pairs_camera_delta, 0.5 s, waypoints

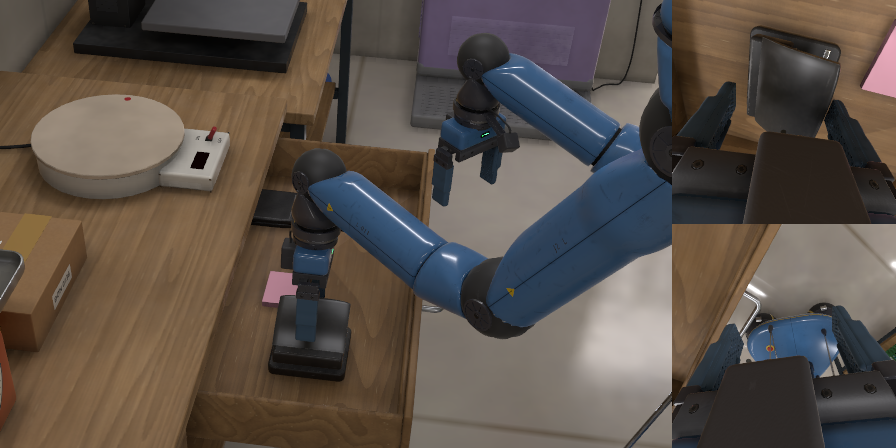R 205 -62 1568, -4 79 61, 79 -35 50, 94. L -37 131 1455, -6 88 47, 11 -46 88, 94. Camera 1072, 4 -79 -61

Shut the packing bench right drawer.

R: position x=+0 y=+0 z=+0 | L: position x=+68 y=-49 z=-29 rotation rx=+4.9 ry=-2.4 rz=+4.2 grip=-42
